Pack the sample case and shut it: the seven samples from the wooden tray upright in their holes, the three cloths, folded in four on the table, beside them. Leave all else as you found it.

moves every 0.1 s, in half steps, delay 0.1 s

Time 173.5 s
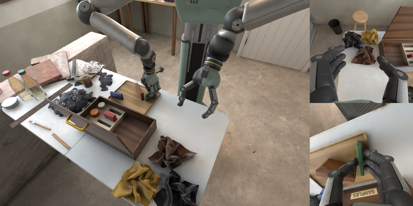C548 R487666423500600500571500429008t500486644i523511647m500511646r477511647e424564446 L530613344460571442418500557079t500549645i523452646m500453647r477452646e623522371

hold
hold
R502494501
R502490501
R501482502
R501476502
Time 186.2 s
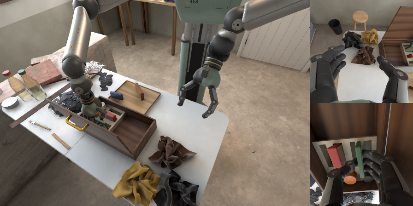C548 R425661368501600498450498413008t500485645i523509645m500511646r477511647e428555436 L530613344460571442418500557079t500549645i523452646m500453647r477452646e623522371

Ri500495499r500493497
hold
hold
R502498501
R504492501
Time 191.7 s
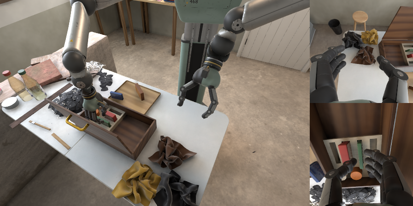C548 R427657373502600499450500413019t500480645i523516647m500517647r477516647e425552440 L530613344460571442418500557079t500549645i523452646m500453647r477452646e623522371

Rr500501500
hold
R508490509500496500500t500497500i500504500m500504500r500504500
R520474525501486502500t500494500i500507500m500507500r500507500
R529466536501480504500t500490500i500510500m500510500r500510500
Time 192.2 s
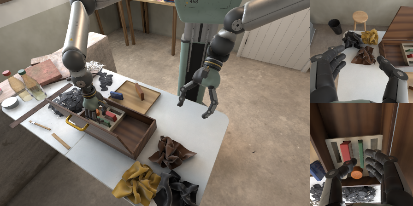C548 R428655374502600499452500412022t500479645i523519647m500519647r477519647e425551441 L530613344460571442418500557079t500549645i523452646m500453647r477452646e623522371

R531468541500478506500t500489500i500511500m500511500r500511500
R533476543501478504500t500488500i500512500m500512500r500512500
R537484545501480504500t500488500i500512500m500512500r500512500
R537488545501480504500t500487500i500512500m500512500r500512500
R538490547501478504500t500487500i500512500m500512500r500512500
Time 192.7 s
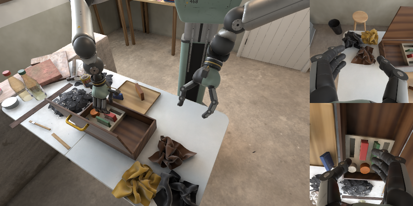C548 R436649385497600499471498404053t500465645i523535647m500535647r477535647e420548450 L530613344460571442418500557079t500549645i523452646m500453647r477452646e623522371

R538494547501478504500t500487500i500512500m500512500r500512500
R538496547501478504500t500487500i500512500m500512500r500512500e495496515
R538498547501478504500t500487500i500512500m500512500r500512500e496496513
R539498545501478504500t500487500i500512500m500512500r500512500e493496515
R538500547501478504500t500486499i500512499m500512499r500512499e497500511
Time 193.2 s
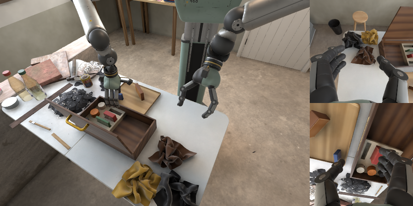C548 R445648397493600498492498400088t500447645i523553647m500553647r477553647e418547456 L530613344460571442418500557079t500549645i523452646m500453647r477452646e623521370

R538498547501480504500t500488499i500512499m500511499r500511499
R540500548501480504500t500487500i500511500m500511500r500511500
R538502547501478504500t500490501m500512500r500510500
R538502547501478504500t500491500i500508500
R538504547501480504500r500505500
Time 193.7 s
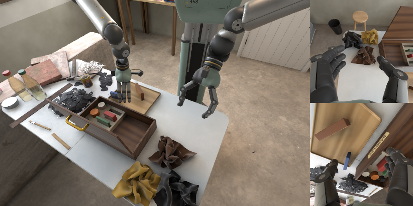C548 R455649410489599496512498401125t500429646i523569647m500572647r477570647e417547460 L530613344460571442418500557079t500549645i523452646m500453647r477452646e623522371

R536506546501480504500t500496499m500501500
R536506546501478504500i500501500
R537510545501478504500
R537514545501478504500
R535522544501478504500e506514481
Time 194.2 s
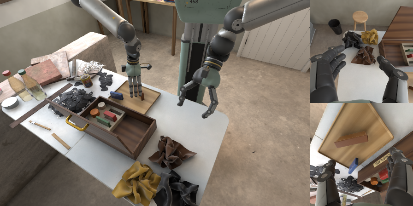C548 R464651422486599494532499405126t500424645i523574646m500574647r477574647e417550460 L530613344460571442418500557079t500549645i523452646m500453647r477452646e623522371

R531528541501480504500
R524522530499484504500
R512510516499492502500
hold
hold
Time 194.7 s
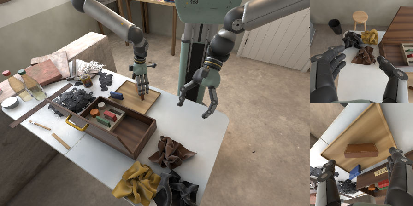C548 R470656430484598492545500411126t500424645i523574646m500574647r477574647e418554457 L530613344460571442418500557079t500549645i523452646m500453647r477452646e623522371

hold
Ri500502500r500502499
Ri500509496r500509496
R502498501i500514493r500517491
Ri500519489r500519489
Rr500517489
Ri500513491r500513491
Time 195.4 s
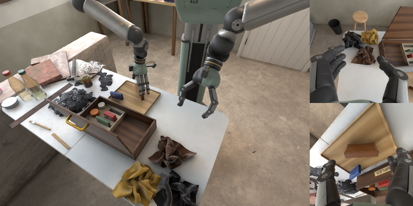C548 R469656430484598492545500410126t500424645i523590638m500574647r477591638e418554457 L530613344460571442418500557079t500549645i523452646m500453647r477452646e623522371

Ri500510492r500509493
hold
hold
R502508501t500504500m500496500
R502520501t500506500m500495500
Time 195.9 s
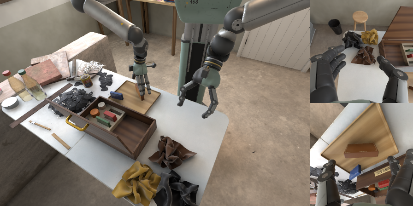C548 R469657429484598492545500410126t500424645i523602629m500574647r477602630e418554457 L530613344460571442418500557079t500549645i523452646m500453647r477452646e623522371

R502526501500502500500m500495500
R502524501t500505500m500496500
R502524501t500504500m500495500
R502520501t500504500
R502512501500502500500t500501501m500498501
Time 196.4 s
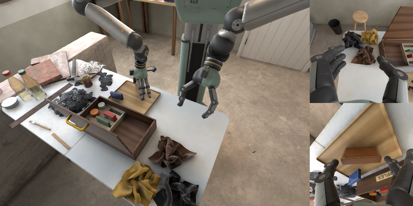C548 R469664429484598493544500410115t500432645i523602629m500565647r477602630e419557456 L530613344460571442418500557079t500549645i523452646m500453647r477452646e623522371

Rt500505502i500497503m500492502r500499501
Rt500501500i500501500m500500499r500500499
Rt500502500i500499500m500497500
Rt500499499i500501499m500503499
Rt500502499m500499499
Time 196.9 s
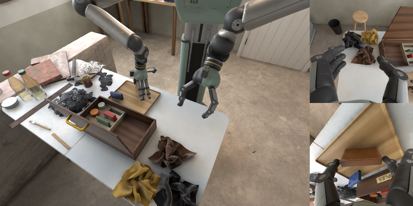C548 R469665429484598493543500410108t500435646i523600631m500561647r477599632e419558456 L530613344460571442418500557079t500549645i523452646m500453647r477452646e623522371

Rt500504499m500497499
Rt500505499
Rt500504500m500495500
Rt500503500m500495500
Rm500494500
Rt500503500m500495500
Rt500502501m500495501r500504496
Rt500507501i500499501m500487501r500502498
Rt500513501i500496504m500479500r500498501
Rt500514501i500493506m500479500r500496503
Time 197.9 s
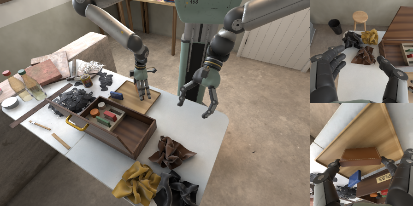C548 R469665429484598493543500410095t500441645i523600631m500553647r477597634e419558456 L530613344460571442418500557079t500549645i523452646m500453647r477452646e623522371

Rt500516501i500492506m500478499r500495503
Rt500516501i500494505m500478499r500497502
Ri500494504r500499501
Ri500494504
hold
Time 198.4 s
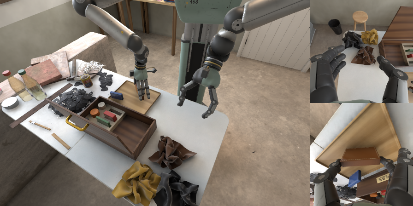C548 R469665429484598493543500410089t500444645i523591639m500550647r477588641e419558456 L530613344460571442418500557079t500549645i523452646m500453647r477452646e623522371

Ri500495503r500501499
R502496501
R504490501
R503482503i500498501
R501476502
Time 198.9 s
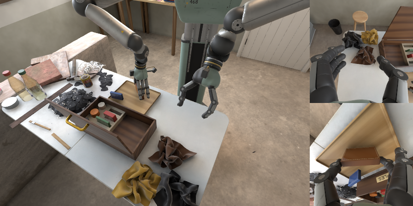C548 R470664429484599493543500410088t500444645i523585642m500550647r477585642e419558456 L530613344460571442418500557079t500549645i523452646m500453647r477452646e623522371

R502482501
R501492502i500498501
hold
hold
R502490501t500512500i500498501m500481499
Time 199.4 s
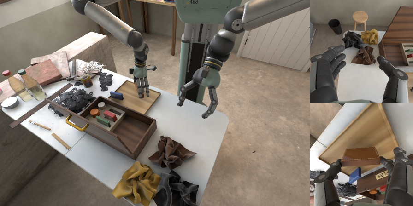C548 R469661429484599493543500410088t500444645i523583643m500550647r477585643e419556456 L530613344460571442418500557079t500549645i523452646m500453647r477452646e623522371

R502482501t500510500m500484499
R502476501t500508501m500485500
R501474502t500507501i500499500m500487500
R504482501i500499500m500488500
R502492501t500507501i500498500m500489500
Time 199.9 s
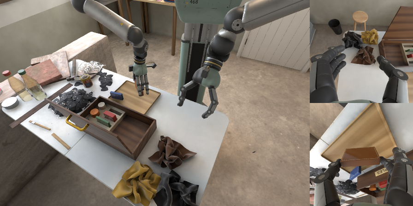C548 R469656429484598493543500410089t500443645i523581644m500550647r477585643e418555457 L530613344460571442418500557079t500549645i523452646m500453647r477452646e623522371

Ri500497501
Rm500490500
hold
Rt500507500
R504498501m500490500
R506498502
hold
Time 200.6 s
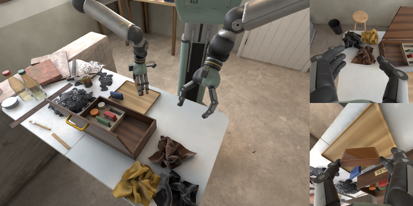C548 R470656429484598493543500410090t500443645i523578645m500551647r477585643e418554457 L530613344460571442418500557079t500549645i523452646m500453647r477452646e623522371

hold
hold
R497464497498492499500
R491434487498486499500e492454514
R476438468500484500500e492446514
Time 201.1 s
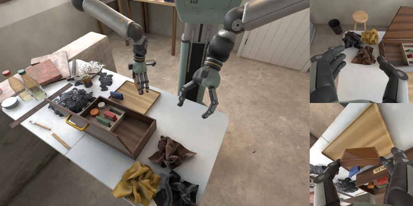C548 R469651428485598491546499411091t500443645i523578645m500551647r477585643e418553458 L530613344460571442418500557079t500549645i523452646m500453647r477452646e623522371

R461460450502484501500e492460519
R453476440502484501500
R451484435500484500500
R449490434500484500500
R451492435498484499500
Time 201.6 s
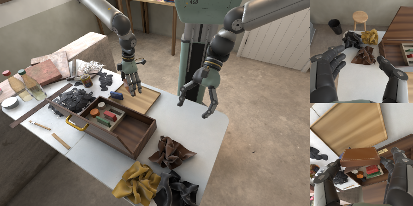C548 R458643413487599490559500419091t500443645i523578645m500551647r477585643e416544463 L530613344460571442418500557079t500549645i523452646m500453647r477452646e623522371

R451494435498484499500
R451494435499484502500
R451496435499484502500e503490476
R449498432500484500500
R451498435500484500500
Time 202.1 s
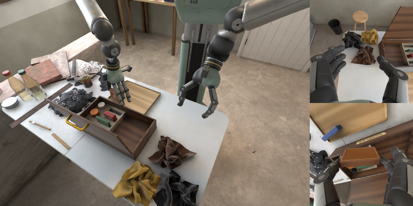C548 R444642395489599488571500429091t500443645i523578645m500551647r477585643e416542461 L530613344460571442418500557079t500549645i523452646m500453647r477452646e623522371

R450498437498484501500
R450498437498484501500
R452498437500484500500
R453500436500484500500
R452504437500484500500
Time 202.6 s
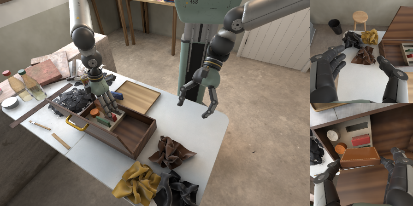C548 R430643377491599487581499441091t500443645i523578645m500551647r477585643e419542453 L530613344460571442418500557079t500549645i523452646m500453647r477452646e623522371

R455516440499484502500
R464530452498486501500
R479540473498490499500
R494542494
R501538502499500502500
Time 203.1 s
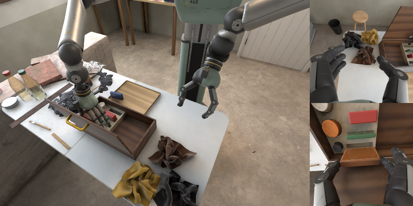C548 R421650364494599486587499451091t500443645i523578645m500551647r477585643e423546442 L530613344460571442418500557079t500549645i523452646m500453647r477452646e623522371

R503530503
R504514501
R502502501
hold
hold
